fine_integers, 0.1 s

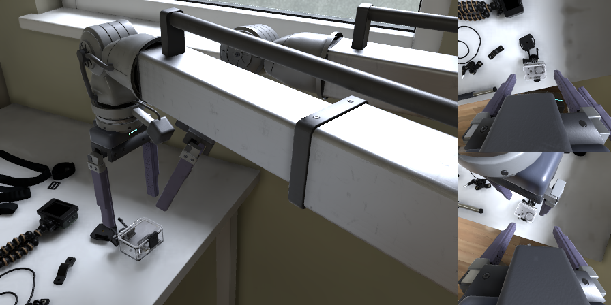R 793 114 109, 35 28 -89, 56 -83 -5, 80. L 828 170 84, 0 0 -100, 21 -98 0, 80. Camera 322 441 510, 63 -58 -52, -68 -74 1
79253,11360,10936,-27769,-8300,-6314,8000,82847,17003,8418,31226,3388,-77,8000

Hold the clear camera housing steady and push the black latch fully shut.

79289,11355,13407,-27880,-8336,-6098,8000,82863,16967,11124,31225,3387,-79,8000
